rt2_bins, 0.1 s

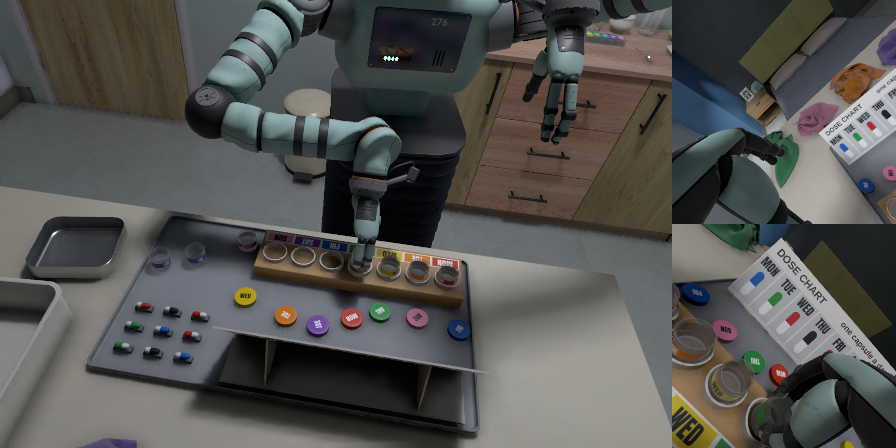R 460 -96 73, 0 0 -100, 99 -15 0, 27, tips 13 20 104, 18 59 105, 3 61 105. L 474 108 391, 0 0 -100, -100 0 0, 81, tips 13 10 103, 18 -89 104, 3 -90 105. Base. Camera 1042 -196 721, -71 5 -70, 0 100 7

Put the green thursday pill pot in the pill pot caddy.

0 128 128 125 128 128 128 215 127 122 130 129 133 130 127 130 129 128 128 128 128 128 128 0 128 128 128 128 128 128 128 128 128 128 128 128
